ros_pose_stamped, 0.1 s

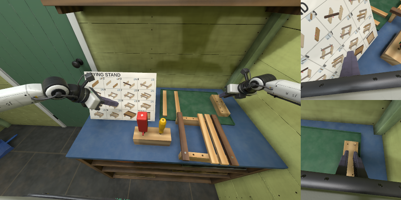R 693 -440 898, 57 -2 -82, -5 -100 0, 16. L 510 232 952, 48 -41 -77, -65 -76 0, 0. Base. Head 5 45. Camera 151 7 1358, 71 6 -71, 9 -100 0
right_pose: {position: {x: 0.6927, y: -0.4401, z: 0.8979}, orientation: {x: 0.954, y: -0.022, z: 0.298, w: 0.005}}
right_gripper: {position: 0.0160}
left_pose: {position: {x: 0.5097, y: 0.2324, z: 0.9517}, orientation: {x: 0.882, y: -0.329, z: 0.316, w: 0.116}}
left_gripper: {position: 0.0000}
base: {forward: 0.0000, left: 0.0000, turn_left: 0.000}
head: {pan: 0.088, tilt: 0.784}

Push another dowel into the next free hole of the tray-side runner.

right_pose: {position: {x: 0.7170, y: -0.4559, z: 0.8818}, orientation: {x: 0.952, y: -0.024, z: 0.306, w: 0.007}}
left_pose: {position: {x: 0.5096, y: 0.2321, z: 0.9518}, orientation: {x: 0.882, y: -0.329, z: 0.316, w: 0.116}}
left_gripper: {position: 0.0001}
